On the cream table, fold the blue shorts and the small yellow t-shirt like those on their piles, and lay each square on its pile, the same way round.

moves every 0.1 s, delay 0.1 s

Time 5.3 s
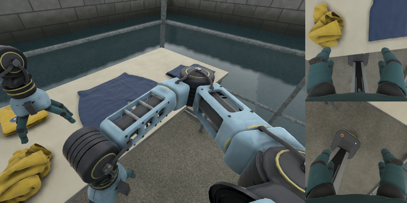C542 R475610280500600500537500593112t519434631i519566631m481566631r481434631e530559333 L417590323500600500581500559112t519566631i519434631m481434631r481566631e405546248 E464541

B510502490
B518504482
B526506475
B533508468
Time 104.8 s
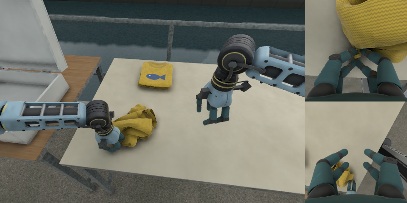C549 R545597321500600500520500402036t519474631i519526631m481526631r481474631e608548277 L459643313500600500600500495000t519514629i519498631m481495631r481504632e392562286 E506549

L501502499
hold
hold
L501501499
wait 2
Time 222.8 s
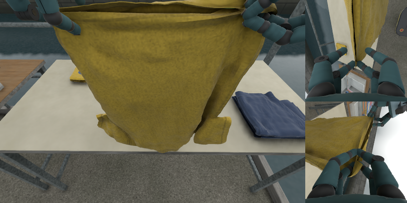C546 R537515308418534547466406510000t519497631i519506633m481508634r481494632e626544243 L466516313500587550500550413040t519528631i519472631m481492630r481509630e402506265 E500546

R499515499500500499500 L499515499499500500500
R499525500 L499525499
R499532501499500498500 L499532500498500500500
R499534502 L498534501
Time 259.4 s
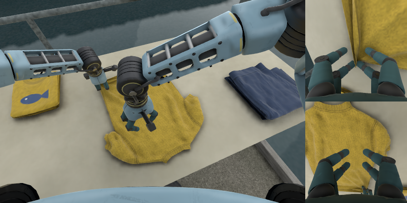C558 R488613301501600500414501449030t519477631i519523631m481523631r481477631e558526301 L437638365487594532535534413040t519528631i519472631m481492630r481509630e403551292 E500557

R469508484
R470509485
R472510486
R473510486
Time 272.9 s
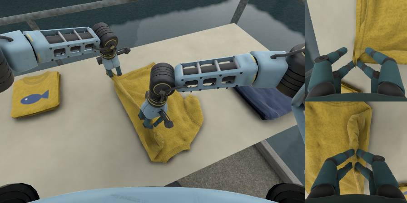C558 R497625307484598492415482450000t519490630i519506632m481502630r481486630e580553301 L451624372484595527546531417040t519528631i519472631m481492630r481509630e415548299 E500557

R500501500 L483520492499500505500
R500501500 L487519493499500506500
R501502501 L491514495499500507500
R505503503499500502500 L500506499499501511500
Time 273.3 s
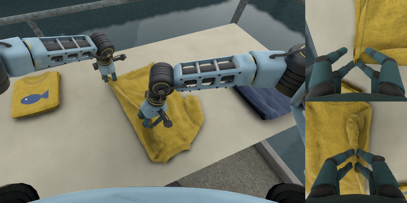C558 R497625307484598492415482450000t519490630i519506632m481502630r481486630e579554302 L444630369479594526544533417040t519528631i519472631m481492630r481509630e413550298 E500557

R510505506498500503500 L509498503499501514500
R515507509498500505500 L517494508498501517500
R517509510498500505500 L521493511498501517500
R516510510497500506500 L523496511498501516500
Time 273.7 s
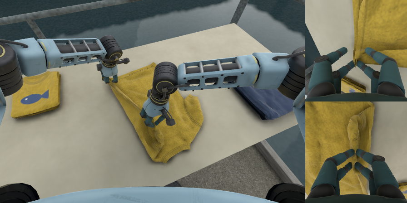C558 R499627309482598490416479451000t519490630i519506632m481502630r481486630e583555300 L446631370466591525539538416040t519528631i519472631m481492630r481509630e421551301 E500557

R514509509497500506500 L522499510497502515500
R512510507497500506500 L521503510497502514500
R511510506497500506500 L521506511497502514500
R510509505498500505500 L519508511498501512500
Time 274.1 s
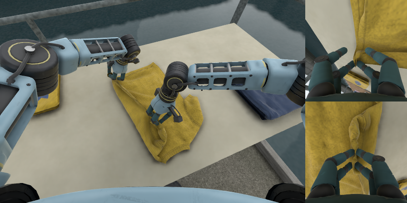C558 R504630313475596487417472451000t519490630i519506632m481502630r481486630e588558298 L452631374450584522530540414040t519528631i519472631m481492630r481509630e439556304 E500557

R507507504498500504500 L516506506499501509500
R504504502 Le555530478
hold
R499500499 L499499497
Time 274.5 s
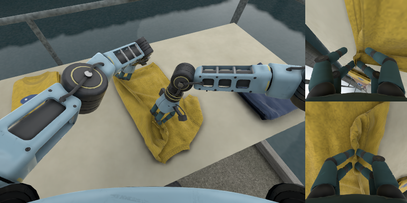C558 R506633314470594484419466452000t519490630i519506632m481503630r481486630e591560295 L458633378441579520525541412040t519528631i519472631m481492630r481508630e461567298 E500557

hold
hold
hold
hold
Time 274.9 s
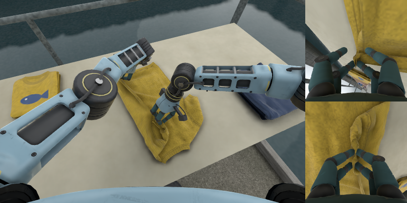C558 R506633314470594484419466452000t519490630i519506632m481503630r481486630e591560296 L458633378441578521524542412040t519528631i519472631m481492630r481508630e465569297 E500557

hold
R498495497501500501500
R495489494
R492482490502501502500e502490501
R488479487502501503500 Le499500501
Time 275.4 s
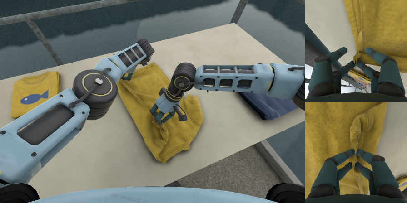C558 R505631313469594485419466452000t519490630i519506632m481503630r481486630e592560295 L458633378441578521524542412040t519528631i519472631m481492630r481508630e465569297 E500557

R486479485502501504500
R484483485502501504500
R482488485502501503500 L498499497500500500500
R481494484502501503500
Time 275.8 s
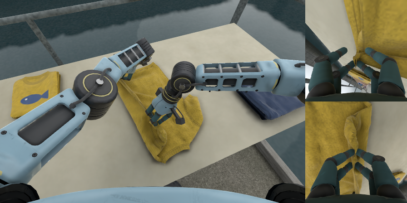C558 R501625309465593488420464452000t519490630i519506632m481502630r481486630e592557296 L458633378441578521524542412040t519528631i519472631m481492630r481508630e465569297 E500557

R479497483503501503500
R477499482503501504500
R475499482503501504500
R475500483502501503500
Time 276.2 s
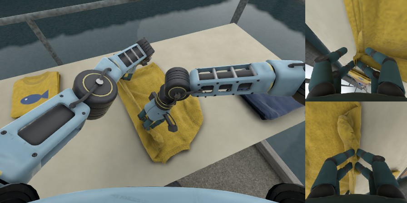C558 R493623303461592492421462452000t519490630i519506632m481502630r481486630e588557298 L458633378441578521524542412040t519528631i519472631m481492630r481508630e465569297 E500557

R475500484502502503500
R476502485
R476507485501502502500
R477513487
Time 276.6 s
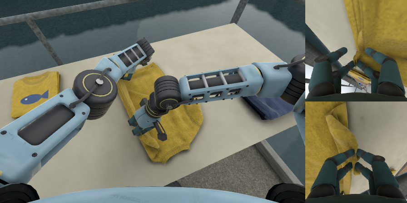C558 R485624299459591494421461452000t519490630i519506632m481502630r481486630e584558300 L458633378441578521524542412040t519528631i519472631m481492630r481509630e465569297 E500557

R485512492
R495506497499500500500
R509499504
R520495509498499499500
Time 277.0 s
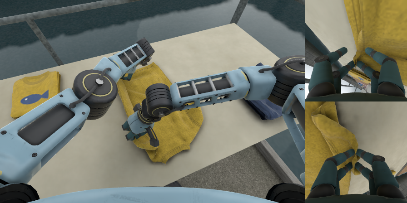C558 R482627297458591494421461453000t519490630i519506632m481502630r481486630e579561301 L458633378441578521524542412040t519528631i519472631m481492630r481509630e465569297 E500557

R527494513498499499500e522491494
R529495514498498498500 Le499501500
R527497514498498498500
R524501513498498497500
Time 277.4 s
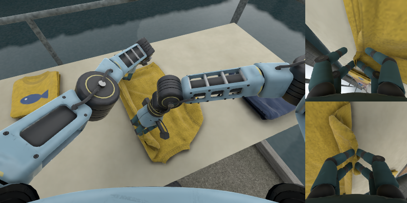C558 R489625301460591492421461453000t519490630i519506632m481502630r481486630e585558299 L458633378441578521524542412040t519528631i519472631m481492630r481509630e466569296 E500557

R522505512498499497500
R521509511498499497500
R522513511498499497500
R521516510498499497500
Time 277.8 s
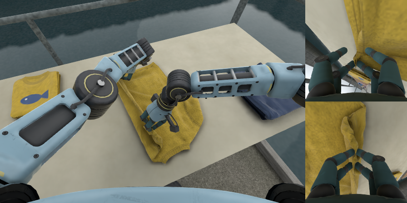C558 R497627305463592489421462453000t519490630i519506632m481502630r481486630e590558297 L458633378441578521524542412040t519528631i519472631m481492630r481509630e465569297 E500557

R517516509498499498500
R513513507498499498500
R507508504
hold
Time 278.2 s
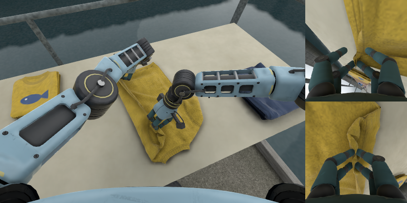C558 R503633309465593486420463452000t519490630i519506632m481502630r481486630e592560295 L458633378441578521524542412040t519528631i519472631m481492630r481509630e465569297 E500557

hold
R500500499
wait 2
R500501499501500499500t500519490i500471480m500475482r500527486 L500500498501500499500t500498500i500502500m500478501r500521501e491496505
R500503500501500498500t500507496i500488491m500492493r500514494 L500502498501500498500m500475501r500524501e483492508
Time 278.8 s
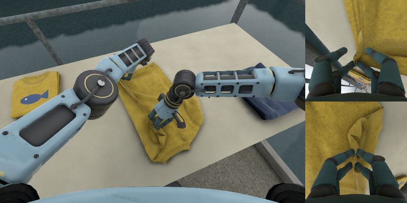C558 R504633309465593486420463452000t519490630i519506632m481502630r481486630e592560295 L458633378441578521524542412040t519528631i519472631m481492630r481509630e465569297 E500557

R500504500502500497500t500492500i500509498m500513500r500497500 L501502498502500497500m500472500r500527501e479491510
R500504500502500496500t500487501i500517500m500520501r500491502 L500502498502500496500m500490500r500510500e480492509
R500503500502500496500t500485502i500519500m500521501r500488502 L500501498502500496500m500501500r500499500
R500502499501500496500t500490501i500514501m500515501r500491502 L500500498502500496500t500499499i500502499m500502500r500498500
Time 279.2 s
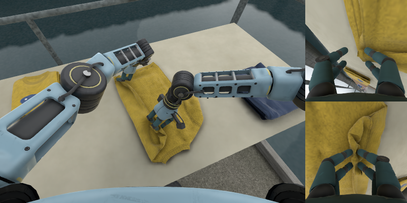C558 R504635309469594487419467452016t519482631i519514630m481514631r481483630e592560295 L459634378443579522525543413036t519526631i519474631m481468631r481532631e459566299 E500557

R500501499502500496500t500497500i500506500m500506500r500496500 Lt500493498i500511497m500510498r500490498
R500501499502500495500i500501500m500501500 Lt500487497i500519495m500517496r500483496
R499500499503500495500m500499500 Lt500488497i500518495m500517496r500482496
R499500499502500494500 L499499498t500506502i500492502m500497502r500503502
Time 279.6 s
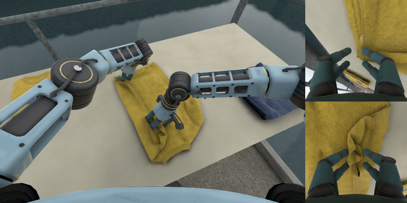C558 R504635309473596489417472451031t519476631i519524631m481524631r481477631e590559297 L459634378445580523527543414016t519518629i519485628m481480629r481520629e455564301 E500557

R499500499502500494500 Lm500491503
R499500499502500494500
R498500499502500494500
R498500499503500495500 Lt500501500
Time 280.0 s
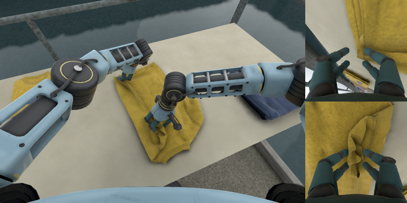C558 R504636309480598492416478451031t519477631i519524631m481523631r481477631e587558298 L459634378445581523527543414034t519525631i519476631m481475631r481525631e455564301 E500557

Lr500501500
hold
R500499498
hold
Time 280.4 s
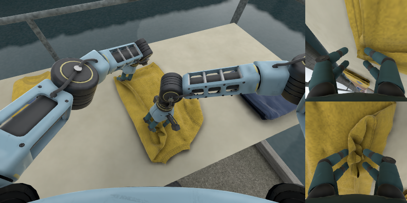C558 R504636310484598494415483450031t519477631i519524631m481523631r481477631e584557299 L459634378445581523527543414036t519526631i519474631m481474631r481526631e455564301 E500557

hold
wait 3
L499499497
hold
hold
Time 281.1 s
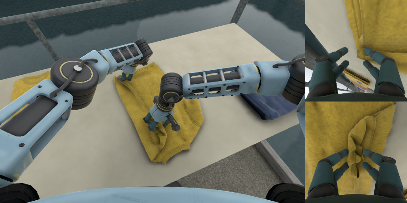C558 R504636309483598494415483450031t519477631i519524631m481523631r481477631e584557299 L459635378446581523527543414036t519526631i519474631m481474631r481526631e455564301 E500557

hold
R499499498501500497500 L499498497
R498499496503500494500
R496498494505500490500
R495498493506500488500 L498498498
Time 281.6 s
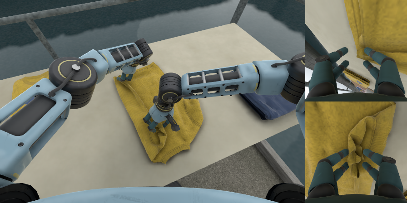C558 R504635309486599495415485450031t519477631i519524631m481523631r481477631e583557300 L459634378445581523527543414036t519526631i519474631m481474631r481526631e454564301 E500557

R495498494507500486500 L498497498
R495498494508500485500 L499497498
R496498495508500485500 L499496498
R497498495508500485500 L500496498
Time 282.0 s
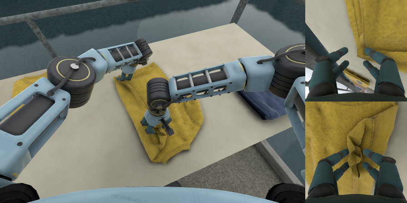C558 R503635307501600502414502450031t519477631i519524631m481523631r481477631e574555303 L459634378445581523527543414036t519526631i519474631m481474631r481526631e454563301 E500557

R498499497508500485500 L500494498
R498500497508500485500 L500494498
R498500498508500485500 L499493498
R499500498508500486500 L499492497
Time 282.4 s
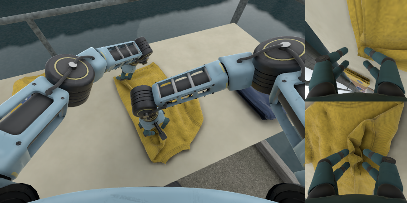C558 R502635306518598511416521451031t519477631i519524631m481523631r481477631e563553304 L459632378445581523527543414036t519526631i519474631m481474631r481526631e453562302 E500557

R502500500507500488500 L499489495
R507501503505500491500e486495500 L500485493
R515501507504500493500 L500481489
R520501510503500495500 L499478485
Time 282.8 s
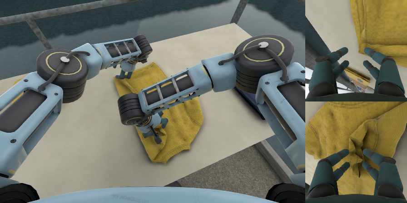C558 R504634307533592520420539453031t519477631i519524631m481523631r481477631e554551305 L459628377446580524527543414036t519526631i519474631m481474631r481526631e448557303 E500557

R523500512 L497478482
R523499512 L496480480
R524498512 L495483479
R524497511 L495484480
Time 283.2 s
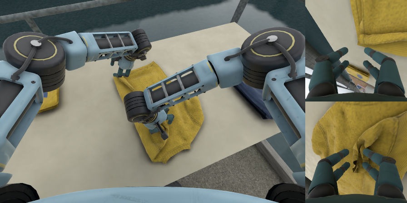C558 R511634311536591522422542454031t519477631i519524631m481523631r481477631e560548305 L458620371446580524526544414036t519526631i519474631m481474631r481526631e439549304 E500557

R523497511 L494486479
R522496511 L494487480
R519497510 L495489483
R515497507 L496492486
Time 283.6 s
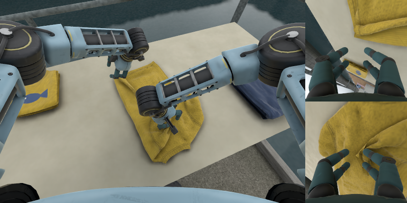C558 R518633315536591522422542454031t519477631i519524631m481523631r481477631e565547304 L456616365446581524526544414036t519526631i519474631m481474631r481526631e433545303 E500557

R509498504 L498495491
hold
hold
R500500499
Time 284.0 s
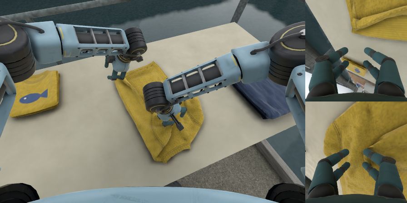C558 R522632317536591522422542454031t519477631i519524631m481523631r481477631e569546304 L455614362446581524527543414036t519526631i519474631m481474631r481526631e430543303 E500557

hold
hold
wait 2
L501500500
hold
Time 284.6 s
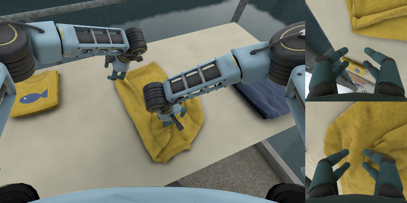C558 R522632317536591522422542454031t519477631i519524631m481523631r481477631e569546304 L455614362446581523527543414036t519526631i519474631m481474631r481526631e430543303 E500557

hold
hold
hold
R504490502499501503500 L497497494
R510480504497503506500 L494494488
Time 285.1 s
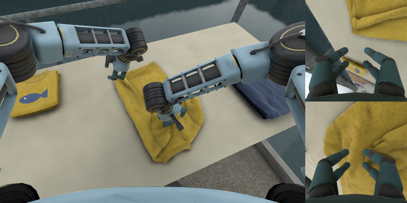C558 R522632317536591521422542454031t519477631i519524631m481523631r481477631e569545304 L456615362446581523527543414036t519526631i519474631m481474631r481526631e430543303 E500557

R517467509496505511500 L491490480
R523460512495507513500 L491487474500499499500
R527462515496510513500 L495487472500495495500
R529469516498514511500 L499488472501491491500
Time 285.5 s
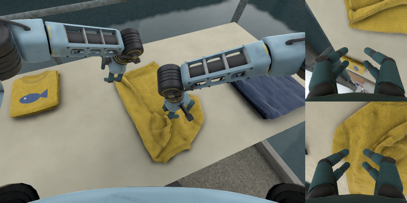C558 R527622320526595515415530457031t519477631i519524631m481523631r481477631e580541301 L453612356446581524527543414036t519526631i519474631m481474631r481526631e425540302 E500557

R530476517501517509500 L503490472501486487500
R530479518502518508500 L505490472501484485500
R530480518503519507500 L506490471501483485500
R531481518503519507500 L507490471501483484500
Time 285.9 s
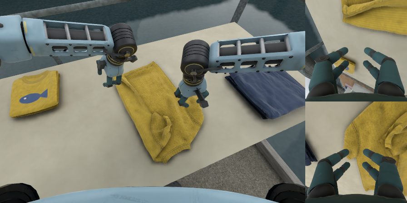C558 R537613327517598511405520474031t519477631i519524631m481523631r481477631e594538294 L454608347455588518545539420036t519526631i519474631m481474631r481526631e417538299 E500557

R532483519503519507500 L508491470501483484500
R533485519502519507500 L508492470500483484500
R534486520502519507500 L509493470500483484500
R534487521503519507500e517498483 L510493470501483484500
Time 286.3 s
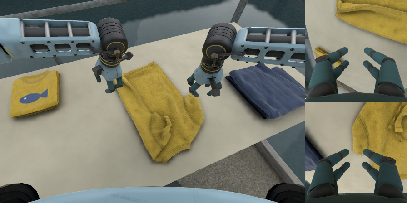C558 R548608333511599511401511497031t519477631i519524631m481523631r481477631e604538287 L457606337469594512566530431036t519526631i519474631m481474631r481526631e409537295 E500557

R535489522503519507500 L511494470501483484500
R536491522503519507500 L512495469501483484500
R537492523503519507500 L513496469501483484500
R537494523503518507500 L514497469500483485500
